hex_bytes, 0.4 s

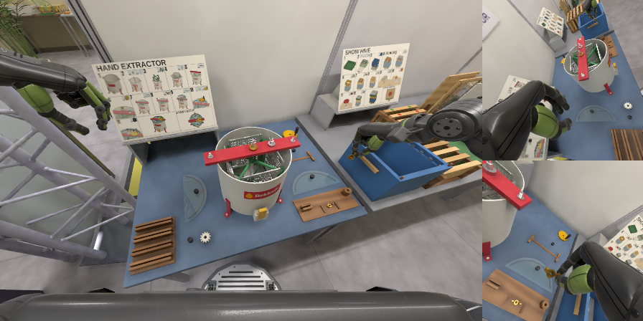R 374 382 351, 2 100 0, -28 0 96, 0, tips 15 40 124, 17 54 126, 7 45 63, -10 42 56, -22 42 51. L -299 201 259, 0 100 0, -77 -1 -64, 15, tips 15 -32 124, 23 -62 125, 6 -62 125, -10 -40 66, -22 -39 60. Base. Camera 1395, 0 77 64, 100 0 0

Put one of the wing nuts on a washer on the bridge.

C3A9496717F6813806FEF8008008008008008008008008008008008008008008007FB801802800800800D82800800800800800800800800800800800800800800800800800800
